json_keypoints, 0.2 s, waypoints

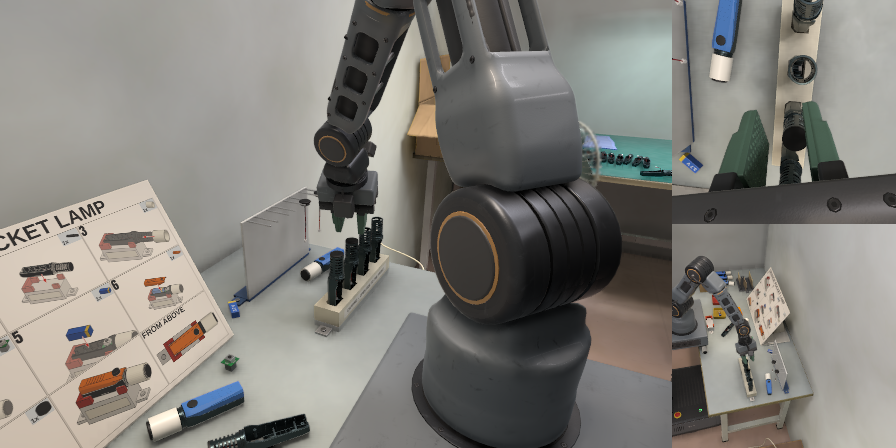R 358 -312 168, 9 -38 -92, -97 -23 0, 30. Base. Camera 47 375 490, 41 -82 -40, -90 -44 0
{"arm": {"points": [347.0, -266.3, 278.7, 382.6, -306.3, 168.4, 333.5, -317.9, 168.2]}, "base": [0.0, 0.0, 0.000]}

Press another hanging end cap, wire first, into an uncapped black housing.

{"arm": {"points": [380.6, -279.6, 297.7, 416.5, -321.5, 188.2, 367.4, -333.1, 188.1]}}
